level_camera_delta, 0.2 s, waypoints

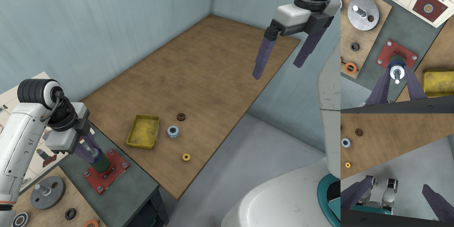R 290 342 428, 0 100 0, 95 0 31, 128. L -275 509 264, 0 100 0, 5 0 100, 35. Base. Camera 658, -4 78 63, 100 6 0

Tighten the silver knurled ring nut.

R500500500 L500500500500552500465 B500500500
